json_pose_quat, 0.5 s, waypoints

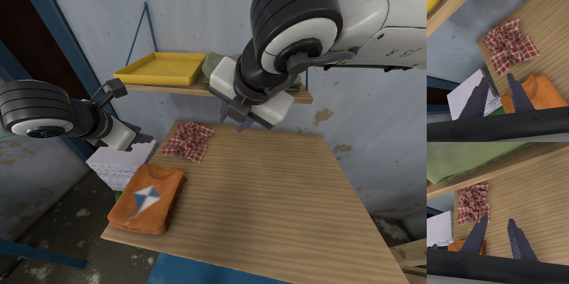R 458 -89 1160, 59 0 -81, -49 -79 -36, 42. L 520 181 1087, 67 -11 -74, -52 -77 -36, 40. Base. Head -6 43. Camera 153 -8 1378, 73 -7 -68, -10 -100 0
{"right": {"position": [0.458, -0.089, 1.160], "rotation": [0.102, -0.900, 0.305, -0.294], "gripper": 0.042}, "left": {"position": [0.520, 0.181, 1.087], "rotation": [0.070, -0.872, 0.329, -0.356], "gripper": 0.040}, "base": [0.000, 0.000, 0.000], "head": [-0.099, 0.750]}

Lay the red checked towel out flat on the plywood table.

{"right": {"position": [0.509, 0.004, 0.988], "rotation": [0.001, -0.959, 0.110, -0.260]}, "left": {"position": [0.575, 0.210, 0.976], "rotation": [-0.060, -0.953, 0.152, -0.256]}}
